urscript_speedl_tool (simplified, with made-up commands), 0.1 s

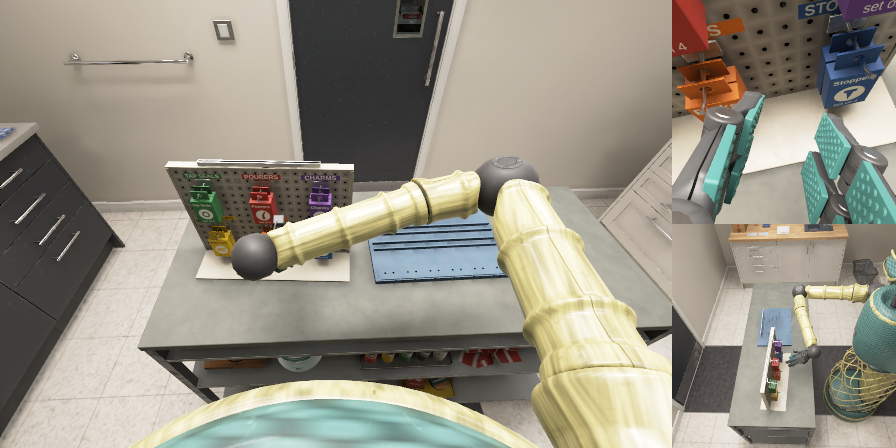R -130 617 491, 8 74 66, 87 27 -41, 40. Base. Camera 795, 0 73 69, 100 0 0

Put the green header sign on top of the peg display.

speedl(in_tool([0.138, 0.189, 0.033, -0.17, -0.43, 0.54]), a=5)
rq_move(164)
set_base([0.000, 0.000, 0.00])
